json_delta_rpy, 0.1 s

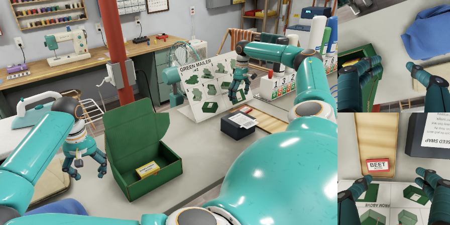R 507 -571 127, 0 3 -100, 7 100 3, 88, tips 0 -53 145, 12 52 147, -12 52 147. L 523 233 174, 10 -3 -99, 50 87 3, 50, tips 0 34 146, 12 -33 146, -12 -32 146. Base. Camera -72 392 674, 66 -56 -49, -68 -73 -9

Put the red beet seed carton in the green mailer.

{"right": {"position": {"x": -0.1, "y": -15.6, "z": -12.8}}, "left": {"grip": 0.40}}
